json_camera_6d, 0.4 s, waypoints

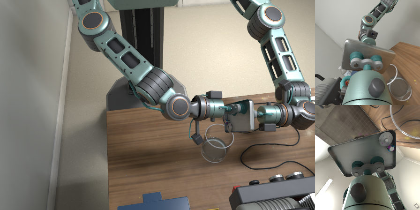R 232 12 713, 97 3 25, -25 12 96, 0. L 231 26 704, -99 -2 -13, -13 5 99, 0. Camera 790, 0 -60 -80
{"right": {"position": [0.232, 0.012, 0.713], "rotation": [0.000, 0.992, -0.128, -0.249, 0.124, 0.961], "gripper": 0.000}, "left": {"position": [0.231, 0.026, 0.704], "rotation": [0.009, -0.998, 0.056, -0.134, 0.054, 0.989], "gripper": 0.000}}

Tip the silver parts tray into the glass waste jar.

{"right": {"position": [0.218, 0.012, 0.713], "rotation": [0.078, 0.991, -0.111, -0.118, 0.120, 0.986], "gripper": 0.000}, "left": {"position": [0.215, 0.026, 0.705], "rotation": [-0.079, -0.996, 0.039, -0.008, 0.039, 0.999], "gripper": 0.000}}
